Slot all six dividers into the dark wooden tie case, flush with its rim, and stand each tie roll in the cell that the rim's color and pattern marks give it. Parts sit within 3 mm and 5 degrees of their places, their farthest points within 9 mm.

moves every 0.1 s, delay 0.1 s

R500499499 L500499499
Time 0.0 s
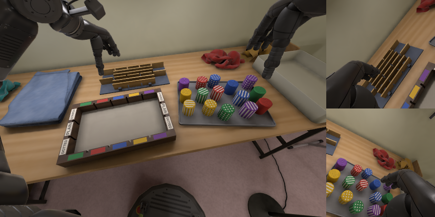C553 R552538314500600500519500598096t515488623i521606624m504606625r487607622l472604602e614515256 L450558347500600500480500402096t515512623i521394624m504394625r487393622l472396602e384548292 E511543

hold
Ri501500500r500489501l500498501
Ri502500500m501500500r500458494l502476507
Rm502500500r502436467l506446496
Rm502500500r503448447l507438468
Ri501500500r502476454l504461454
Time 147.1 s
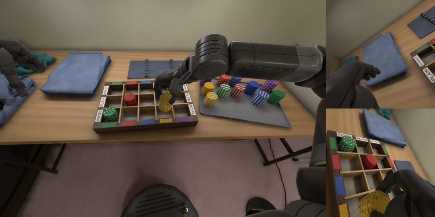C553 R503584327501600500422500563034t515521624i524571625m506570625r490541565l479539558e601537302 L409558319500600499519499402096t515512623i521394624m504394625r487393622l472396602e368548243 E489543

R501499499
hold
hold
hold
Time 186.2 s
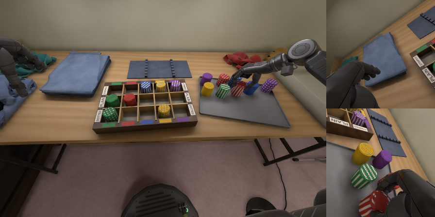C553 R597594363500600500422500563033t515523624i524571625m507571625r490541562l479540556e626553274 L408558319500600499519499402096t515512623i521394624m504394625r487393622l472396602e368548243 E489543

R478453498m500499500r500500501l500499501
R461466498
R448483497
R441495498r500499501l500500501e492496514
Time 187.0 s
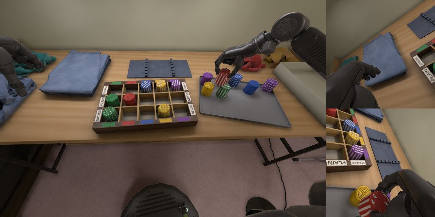C553 R565580362501600500422500563034t515522624i524571625m507571625r491540564l478539558e622549282 L408557319500600499519499402096t515512623i521394624m504394625r487393622l472396602e368548243 E489543

R440499498
R440499498l501500501e478496525
R440499497e475495526
R441499497e473495526
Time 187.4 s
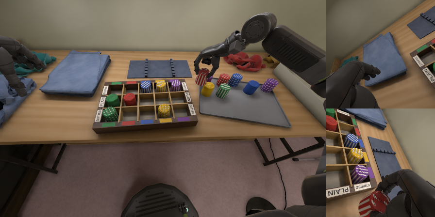C553 R540581362501600500422501563034t515522624i524571625m507571625r490540565l479539558e612549294 L408558319500600499519499402096t515512623i521394624m504394625r487393622l472396602e368548243 E489543

R440499497e469497528
R440499498e465496528
R440498497e464496526
R441498497e461495525
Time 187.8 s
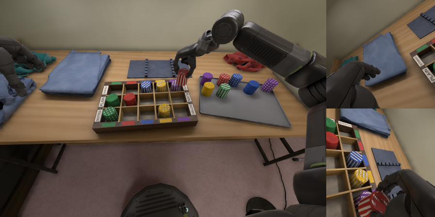C553 R520581361501600500422501563034t515522624i524571625m507570625r490540565l479539559e603548301 L409558319500600499519499402096t515512623i521394624m504394625r487393622l472396602e368548243 E489543

R441499497e458496524
R440499498e455495522
R440499498
R441499497
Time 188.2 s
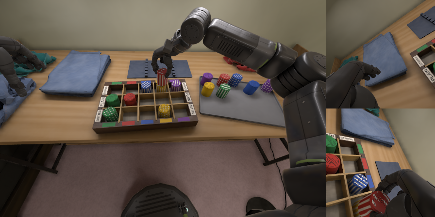C553 R495581360501600500422501563034t515522624i524571625m507570625r490540565l479539559e583545312 L409558319500600500519499402096t515512623i521394624m504394625r487393622l472396602e368548243 E489543

R441499497
R442501497
R444504498e449497508
R452507498
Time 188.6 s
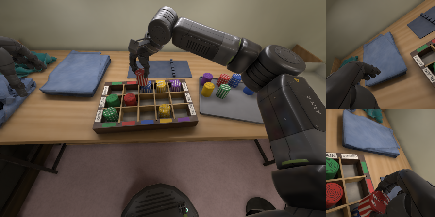C553 R472582360501600500422501563034t515522624i524571625m507570625r490540565l479539559e564544317 L409558319500600499519499402096t515512623i521394624m504394625r487393622l472396602e368548243 E489543

R466509498
R481508498
R493504499
hold
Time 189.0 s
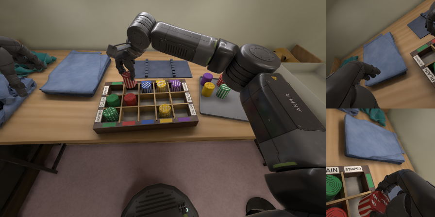C553 R462585359501600500422501563034t515522624i524571625m507570625r490540565l479539559e555545318 L409558319500600499519499402096t515512623i521394624m504394625r487393622l472396602e369548243 E489543

hold
hold
hold
hold
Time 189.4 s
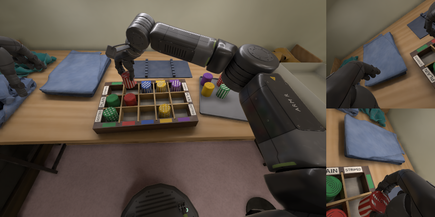C553 R462585359501600500422500563034t515522624i524571625m507570625r490540565l479539559e555545318 L409558319500600500519499402096t515512623i521394624m504394625r487393622l472396602e368547243 E489543

R502499500
R503499500
hold
hold
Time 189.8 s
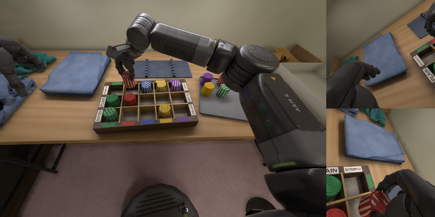C553 R463585360501600500422500563034t515522624i524571625m507570625r490540565l479539559e555545318 L409558319500600499519499402096t515512623i521394624m504394625r487393622l472396602e368548243 E489543

hold
R501508498
R501518498
R502531498
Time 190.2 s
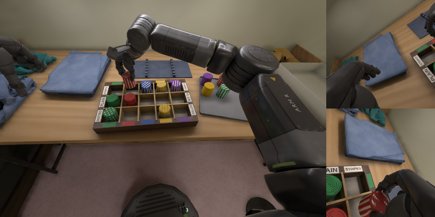C553 R463587359500600500422500563034t515522624i524571625m507570625r490540565l479539559e555546318 L409558319500600500519499402096t515512623i521394624m504394625r487393622l472396602e369548243 E489543

R502535499
R501531499
R501522499e500509500
R501510499t500498500i500503500m500503500
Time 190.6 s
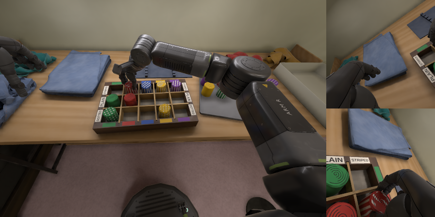C553 R463599359501600500422500563034t515522624i524571625m507570625r490540565l479539559e556552318 L409558319500600499519499402096t515512623i521394624m504394625r487393622l472396602e368548242 E489543

R501505498t500493500i500508500m500508500r500500501l500500501
Rt500490500i500512500m500512500
R501500499t500491500
hold
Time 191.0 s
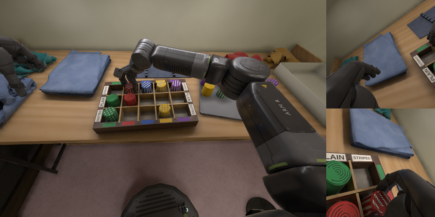C553 R463601359501600500422500563050t515514625i524579625m507580625r490540566l479539559e556553318 L409557319500600500519499402096t515512623i521394624m504394625r487393622l472396602e368547243 E489543

Ri500505500
hold
R500494499i500505500
R500485499i500505500
R506472499i501505500
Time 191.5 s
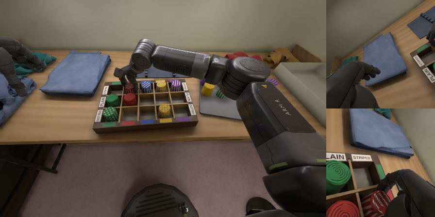C553 R463601359501600500422500563056t515511624i523581625m507583625r490540566l479539559e556553318 L409557319500600500519499402096t515512623i521394624m504394625r487393622l472396602e368548243 E489543

R517462500i501500500
R533465500i500498500
R549479501e542492495
R560493501e552499491
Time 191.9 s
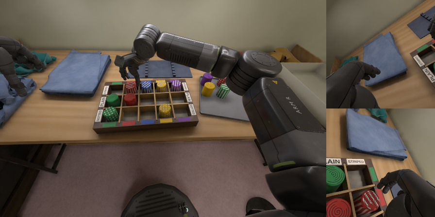C553 R468589359500600501422500563058t515511624i524584625m507583625r490540566l479539559e561548317 L409558319500600499519499402096t515512623i521394624m504394625r487393622l472396602e369547243 E489543

R565499501e554502488
R565499500e554504484
R564499500e550504482
R564498501e548503479
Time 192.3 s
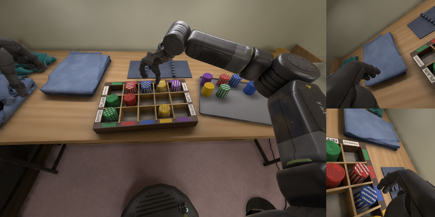C553 R494588360500600501422500563057t515510624i524583625m507583625r490540566l479539559e586549311 L409558319500600499519499402096t515512623i521394624m504394625r487393622l472396602e368548242 E489543

R564499501e546504476
R563499501e543503474
R564499501
R564499501
